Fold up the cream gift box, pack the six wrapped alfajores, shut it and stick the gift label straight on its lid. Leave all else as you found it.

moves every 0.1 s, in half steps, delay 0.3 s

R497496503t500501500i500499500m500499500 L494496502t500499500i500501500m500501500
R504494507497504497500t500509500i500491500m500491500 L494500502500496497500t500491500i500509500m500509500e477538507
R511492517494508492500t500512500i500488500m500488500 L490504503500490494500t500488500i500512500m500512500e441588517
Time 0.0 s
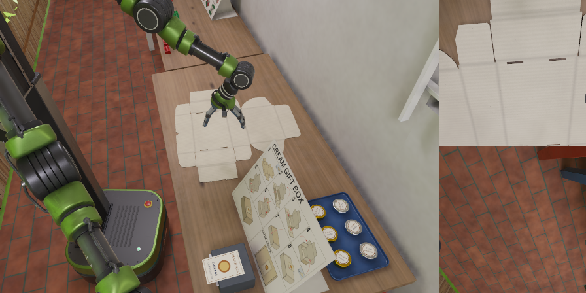C548 R433720298500600500600500495126t500425646i512574647m488574647e400635362 L494719480500600500400500505126t500575645i512426647m488426647e442615500

R519490526491512487500t500511499i500489499m500489499 L483506504501486492500t500489500i500511500m500511500e423606521
R523490530489514483500t500502500i500499500m500499500 L478506508501484489500t500497500i500502500m500502500e426592521
R532486538486518480500t500501500i500499500m500499500 L477508507501478486500t500499500i500501500m500501500
R540486547484524475500t500506501i500496501m500496501 L475514505501472483500t500496500i500503500m500503500
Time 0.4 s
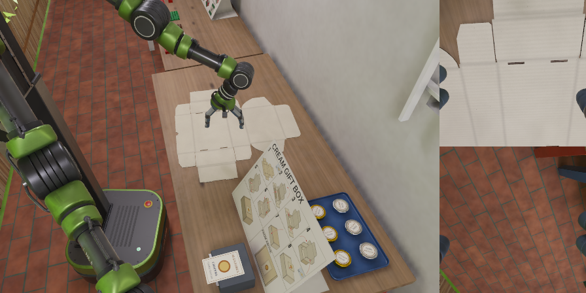C548 R435719299502600498600498493111t500435646i512563647m488563647e399636363 L494720480502600501400502501111t500565646i512436647m488436647e438622502

R548484556484528472500t500518501i500486501m500486501 L474516506500468482500t500484501i500512501m500512501
R552482561484530469500t500500499i500500499m500500499 L474512506500466482500t500497500i500503500m500503500
R551482566487532469500t500503500i500498500m500498500 L475508508499464483500t500492500i500507500m500507500
R550482573490532469500t500494499i500504499m500504499 L479506510499464483500t500506499i500497499m500497499
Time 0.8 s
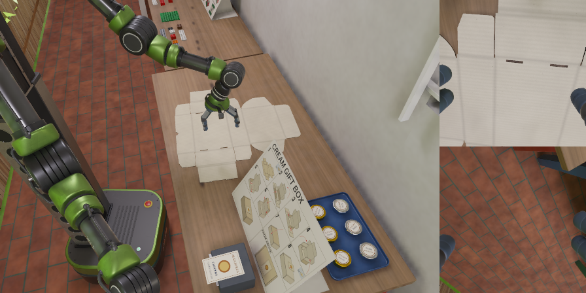C548 R441717305514598488597484482101t500441646i512559647m488559647e395644372 L491722481510599502401510487102t500560646i512440647m488440647e425638506

R545482583492534470500 L483504511496464483500t500505499
R541482591495534470500 L492500512496464483500
R539482598500536469500 L495496512494464484500
R537482602504536471500t500499500 L495494512494464487500
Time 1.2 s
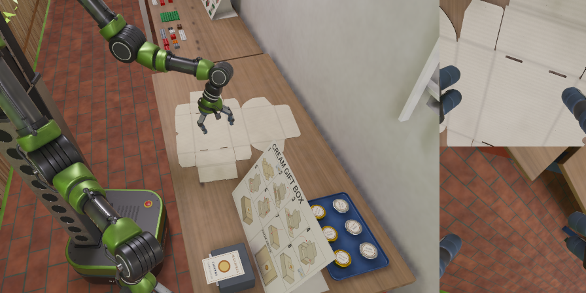C548 R451714316528593476587465466096t500444646i512557647m488557647e390651383 L487724482520598505408520467093t500555646i512445647m488445647e412647509

R537482605507536471500 L492492512492464488500
R536482606509536474500 L489488512492464488500
R534482608512536474500 L486484512492464488500
R535480609516536476500 L482482513491464489500
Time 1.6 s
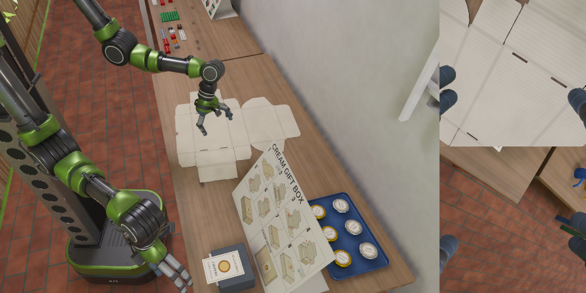C548 R459711333537587468570451449099t500441646i512558647m488558647e383656394 L487723484527596507420527447099t500559645i512442646m488443646e404652513

R535480609519536479500 L479478513488464489500
R538480609523534481500 L475476511487464490500
R538480609525534484500 L472472511487464490500
R537482611528534484500 L469470510485464492500
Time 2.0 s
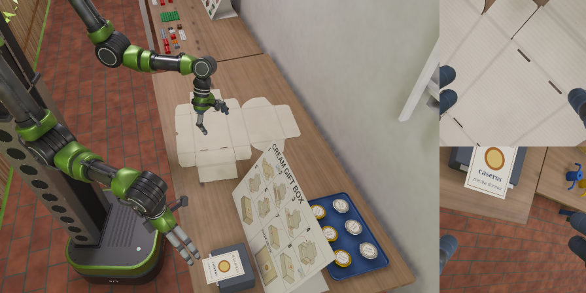C548 R466708351542583464549446432100t500441646i512558647m488558647e377659402 L485720486532594509435528429099t500559645i512442646m488442646e396656515

R532480612531532487500 L471466509485464492500
R525480615533530490500 L475464511484466493500
R515478619536528493500 L482460510482466494500
R504480622539526496500 L489456512480466496500
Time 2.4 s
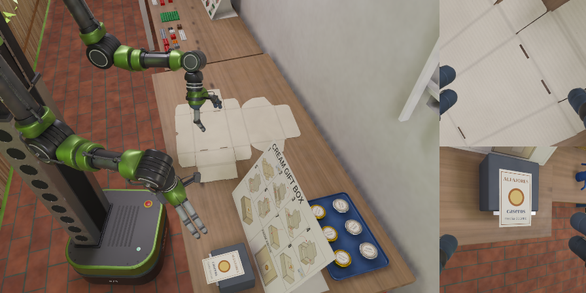C548 R474704373543584468525455414100t500441646i512558647m488558647e374660407 L480715488535593508456524413099t500559645i512442646m488442646e384659519

R497480623538524499500 L495452510480466496500
R493482624541524502500 L496450511478468495500
R489482623541522505500 L498446510478468495500
R487482617542520506500 L498446510476470497500
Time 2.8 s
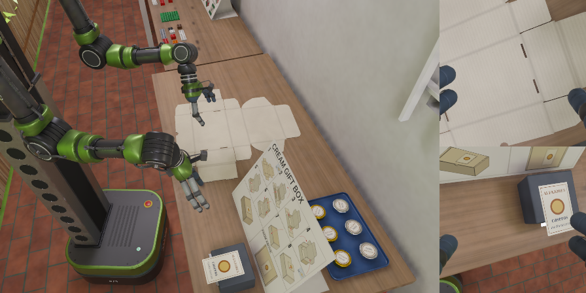C548 R476701394542589480508474404100t500441646i512558647m488558647e372661410 L478708489536593505476514404099t500559645i512442646m488442646e377661521

R489484586531514505500 L498458507483478499500
R492492546
L498492501497496500500
hold
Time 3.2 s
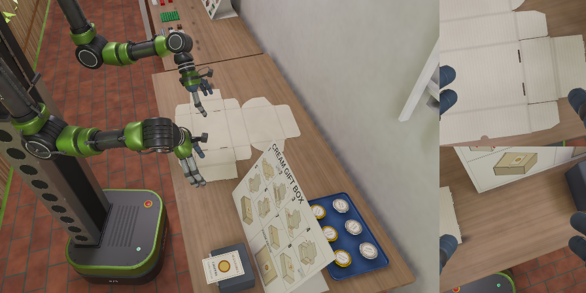C548 R475699413538592494497495400100t500441646i512558647m488558647e370661412 L478700491537593499492502400099t500559645i512442646m488442646e374661522

hold
hold
hold
L496498501
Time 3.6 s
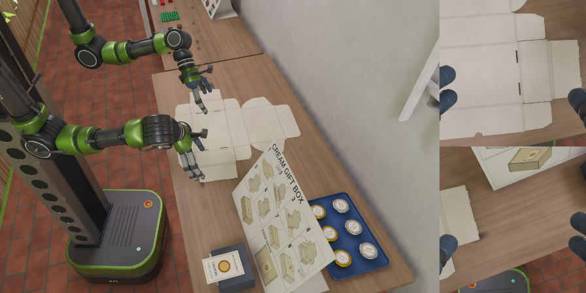C548 R475698416537593498495500400100t500441646i512558647m488558647e369661412 L478698491537593498496500400099t500559645i512442646m488442646e373661522

R496496501
L496498501
hold
hold
hold
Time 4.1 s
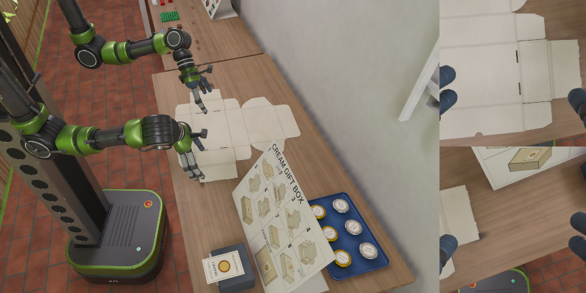C548 R475698416537593498495500400100t500441646i512558647m488558647e369661412 L477698491537593498496500400099t500559645i512442646m488442646e373661523

B501502501
B505510506
B511523513
B516537521
B520547526
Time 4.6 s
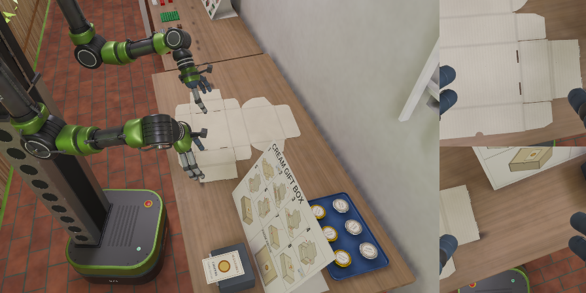C548 R475698417537593498496500400100t500441646i512558647m488558647e369661412 L477698492537593499496500400099t500559645i512442646m488442646e373661523

B523552530
B524554531
B522551529
R494498490502500499500 L494494492502500499500 B519544525
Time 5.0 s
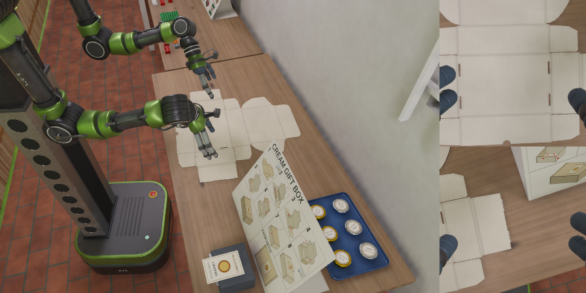C548 R486698442537593501502500400100t500441646i512558647m488558647e379661428 L484698517537593501502500400099t500559645i512442646m488442646e377661538

L492494491 B515533519
B509520512
hold
R498500491
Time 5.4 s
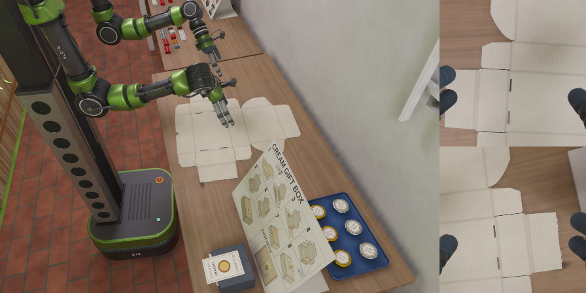C548 R498698476537593503511499401100t500441646i512558647m488558647e392661453 L489698551537593504511500401099t500559645i512442646m488442646e381661562

hold
hold
hold
hold
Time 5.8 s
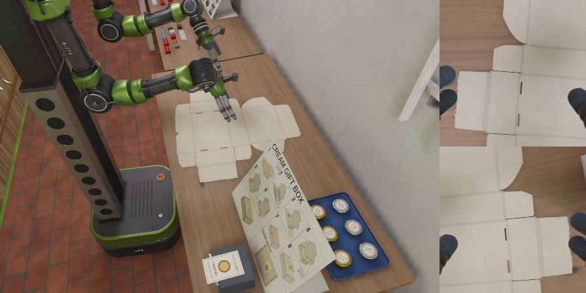C548 R499698479537593504512500401100t500441646i512558647m488558647e395661458 L489697554537593505512501401099t500559645i512442646m488442646e381661568

hold
hold
hold
hold
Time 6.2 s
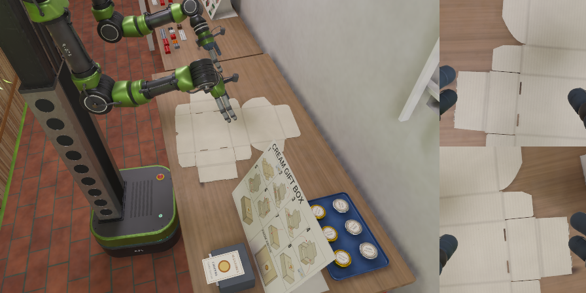C548 R499698480537593504512500401100t500441646i512558647m488558647e395661458 L490698554537593505512500401099t500559645i512442646m488442646e382661568

hold
hold
hold
R498506501e503506500 L498506501e503506500
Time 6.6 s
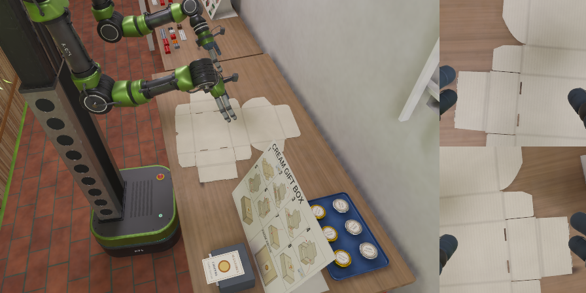C548 R499698480537593504512500401100t500441646i512558647m488558647e395661459 L490698554537593505512500401099t500559645i512442646m488442646e382661568

R497520500e500520500 L497520500e500520500
R497538500e500536500 L497538500e500536500
R497552500e500546500 L497554500e500546500
R497558500e500550500 L497558500e500550500
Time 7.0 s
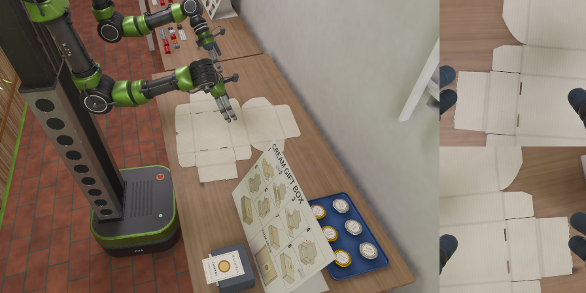C548 R499699480537593504512500401100t500441646i512558647m488558647e395662459 L490699554537593505512500401099t500559645i512442646m488442646e382662568

R498554501e500550500 L498554501e500550500
R498546501e503550500 L498546501e503550500
R498534501e504548499 L498532501e504548499
L499516498
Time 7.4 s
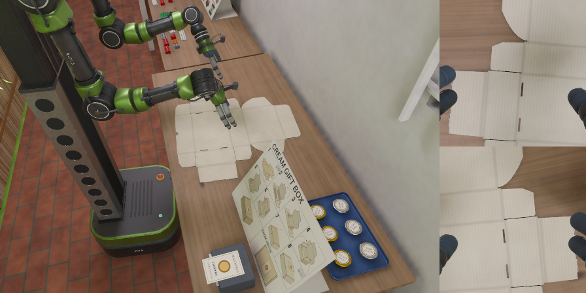C548 R499708480537593504512500401100t500441646i512558647m488558647e395668459 L489708554537593505512500401099t500559645i512442646m488442646e381668568

R499504498
hold
hold
hold
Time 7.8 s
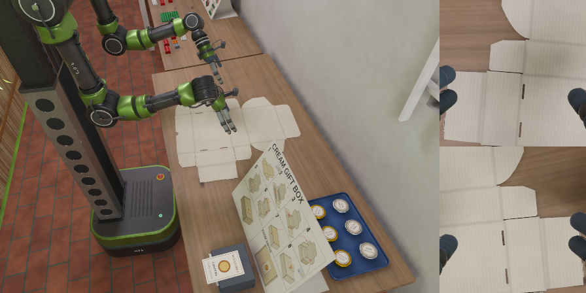C548 R499713480537593504512500401100t500441646i512558647m488558647e395677459 L490713554537593505512500401099t500559645i512442646m488442646e382677568

R512540498505498512500 L511540507492500509500
R526580496509498523500 L523582512486502520500
R539612496512496532500 L534612515479502528500
R541618496513496534500 L539618514478502529500
R541618496513496534500 L539618514477502528500
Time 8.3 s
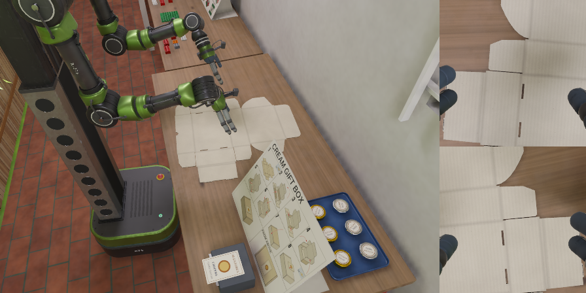C548 R499715480536593505512501401100t500441646i512558647m488558647e396676458 L490714554536593504512500401099t500559645i512442646m488442646e382676568

R535614494512498532500 L533614514478502527500
R523600496509498523500 L522600510483502520500
R510584499506500516500 L511584507490500513500
R498568501 L498570501
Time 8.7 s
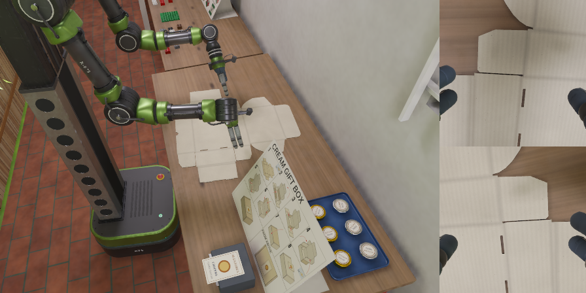C548 R506735479516598513513511402100t500441646i512558647m488558647e413673457 L497735556519598492512489401099t500559645i512442646m488442646e398674570

R496556501 L496556498
R494536500 L493536498500500500500
hold
L497504500
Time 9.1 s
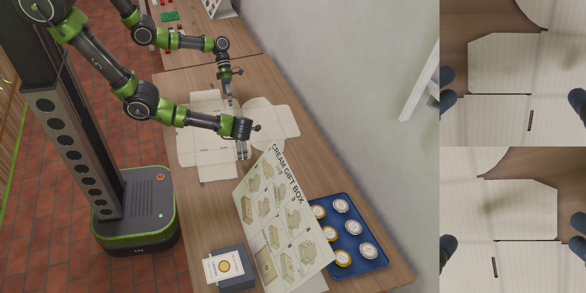C548 R510751479504598518512517402100t500441646i512558647m488558647e429667456 L500751557509598484513483402099t500559645i512442646m488442646e412668573

hold
hold
R492502506 L495502494
R486502512 L491502492m500499500
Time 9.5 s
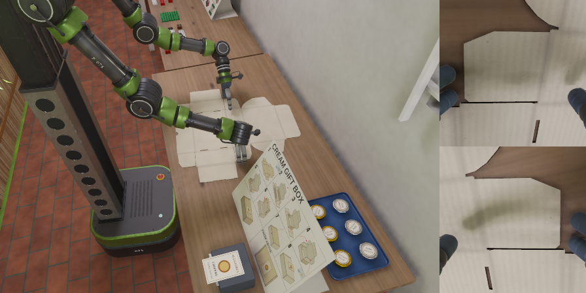C548 R509756479505598517512517402100t500441646i512558647m488558646e431665456 L499756557509598484513483402099t500559645i512442646m488443646e414667573

R485502523 L487502503
R486500533 L487500522
R488500542 L489500536m500500501
R488500544m500496501 L489500543
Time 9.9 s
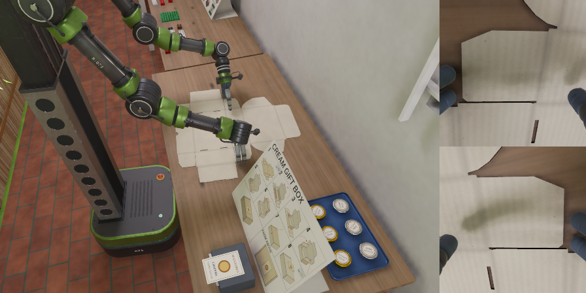C548 R509756480505598517512516402101t500441646i512558647m488560646e430666456 L499756557509598484512483402100t500559645i512442646m488441646e414668573

R489500546 L491502545
R489500543m500495502 L491502542
R493500532 L495502531m500496500
Rm500494502 L496502517m500494499
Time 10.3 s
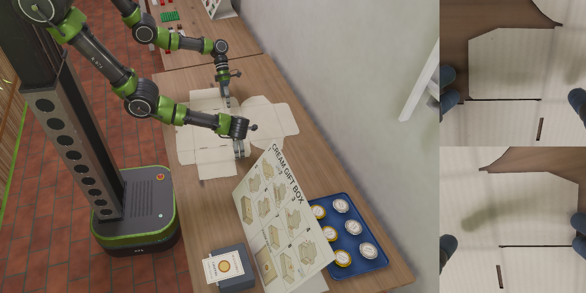C548 R507756486505598517512516402101t500441646i512558647m488561646e428667458 L497756562509598484512483402098t500559645i512442646m488444647e413668575

Rm500493501
Lm500493499
Rm500492501
Lm500494499
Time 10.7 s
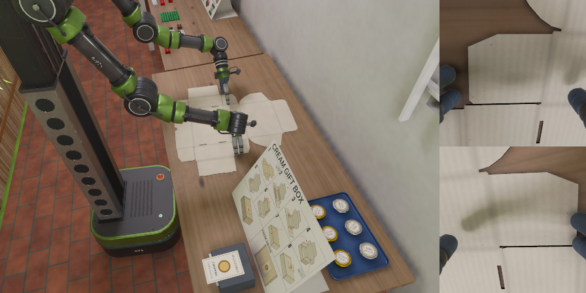C548 R507756491505598517512516402101t500441646i512558647m488561646e428667460 L497756567509598484513483402098t500559645i512442646m488444647e413668576

Rm500493501
hold
R495486507 L497490503t500507500i500492500m500488499
R497454518500500497500 L495464504t500516500i500484500m500478498
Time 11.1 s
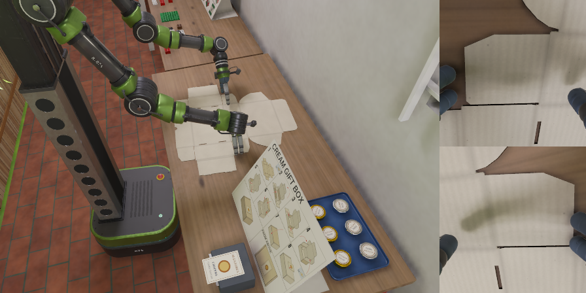C548 R507756491505598517512516402100t500441646i512558647m488559646e428667460 L497756567509598484513483402099t500559645i512442646m488442647e413668577

R495436544495500494500 L496448517504500499500t500513500m500483498
R494444582488500489500m500503500 L495452541515500495500t500508500i500492500m500496500
R491470613483500486500m500505499 L492472565523500493500m500504502
R494490631481500484500 L495490580529500494500
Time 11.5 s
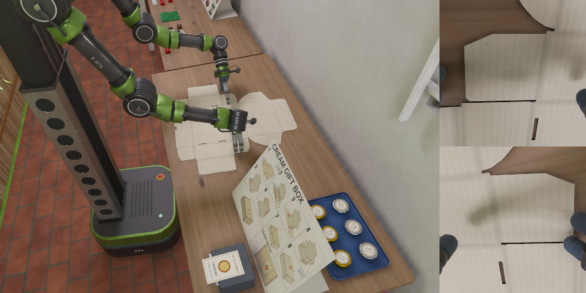C548 R507752493505598517512516402097t500441646i512558647m488553647e426668461 L497753567509598484513483402126t500570646i512430647m488424645e412668576

R495514620483500486500 L496502588532500494500
R497548586488500489500 L497506586532500494500
R498570547 L496506588533500493500
R496570517 L495504586533500493500
